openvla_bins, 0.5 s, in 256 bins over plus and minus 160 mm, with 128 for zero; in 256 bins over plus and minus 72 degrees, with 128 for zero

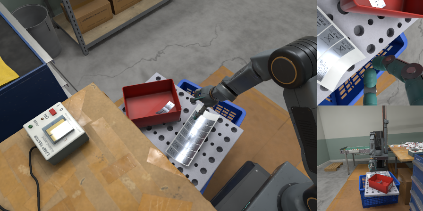R 192 -26 1082, -27 14 95, 24 -95 21, 58, tips 0 -88 145, 10 6 147, -10 6 147. Camera 1470, 0 -51 -86

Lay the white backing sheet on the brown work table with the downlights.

201 178 155 133 112 123 104 128 128 128 128 128 128 128 128 128
